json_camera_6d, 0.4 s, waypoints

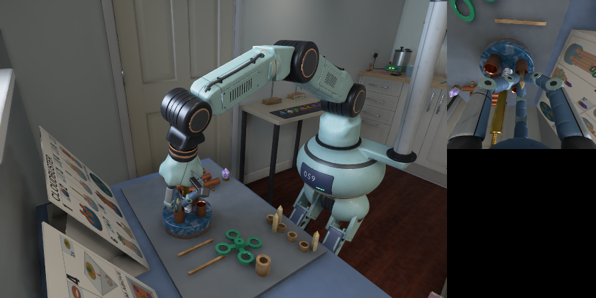R -109 129 665, -15 79 59, -98 -7 -17, 9, tips 0 -12 146, 11 7 147, -11 5 147. Base. Camera 509, 1 -90 -43
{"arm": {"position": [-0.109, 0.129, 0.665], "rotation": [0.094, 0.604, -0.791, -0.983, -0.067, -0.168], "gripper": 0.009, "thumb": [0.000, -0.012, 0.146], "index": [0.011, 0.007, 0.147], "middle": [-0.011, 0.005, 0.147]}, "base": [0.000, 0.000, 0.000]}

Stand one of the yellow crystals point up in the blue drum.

{"arm": {"position": [-0.109, 0.135, 0.668], "rotation": [0.094, 0.604, -0.791, -0.983, -0.067, -0.168], "gripper": 0.000, "thumb": [0.000, -0.009, 0.145], "index": [0.009, 0.004, 0.145], "middle": [-0.008, 0.004, 0.145]}, "base": [0.000, 0.000, 0.000]}
